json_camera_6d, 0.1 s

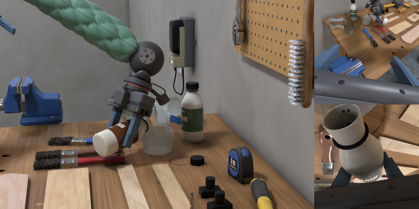R -93 84 1223, -32 94 -10, 69 17 -70, 58. L -484 -212 1526, 77 54 -34, -56 32 -76, 110. Camera 454, -2 -97 -26
{"right": {"position": [-0.093, 0.084, 1.223], "rotation": [0.646, 0.292, 0.705, 0.692, 0.165, -0.703], "gripper": 0.058}, "left": {"position": [-0.484, -0.212, 1.526], "rotation": [0.306, -0.776, -0.552, -0.560, 0.322, -0.763], "gripper": 0.110}}

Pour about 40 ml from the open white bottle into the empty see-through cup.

{"right": {"position": [-0.093, 0.082, 1.222], "rotation": [0.636, 0.313, 0.705, 0.692, 0.172, -0.701], "gripper": 0.055}, "left": {"position": [-0.484, -0.212, 1.527], "rotation": [0.306, -0.775, -0.553, -0.560, 0.323, -0.763], "gripper": 0.110}}
